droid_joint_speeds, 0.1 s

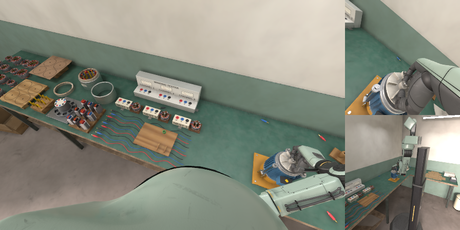R joints 56 26 87 30 -89 -48, 515 -434 195, 2 0 -100, 100 -3 2, 11, tips 22 35 129, 23 77 130, 8 54 76, -14 51 68. Torso joints 753. Base. Head 19 54. Camera 99 24 923, 55 19 -81, 33 -94 0

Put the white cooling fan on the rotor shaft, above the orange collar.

[0.00, 0.00, 0.00, 0.00, 0.00, 0.00, 0.86, -0.010, -0.090, 0.040, -0.010, 0.080, 0.020, 0.000, -0.010, 0.060, 0.010, -0.020, 0.049, 0.000, 0.000, 0.000, 0.00, 0.00, 0.00]
